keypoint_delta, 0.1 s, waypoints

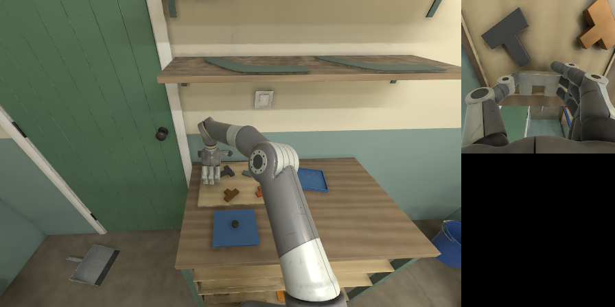R -92 682 674, 0 100 0, -1 0 -100, 77, tips 0 -48 176, 30 31 176, 0 52 178, -30 51 178. Base. Camera 736, 0 63 78, 100 0 0

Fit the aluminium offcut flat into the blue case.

R515486499508499486492499515t500529494i500500500m500478498r500478498 B500500500
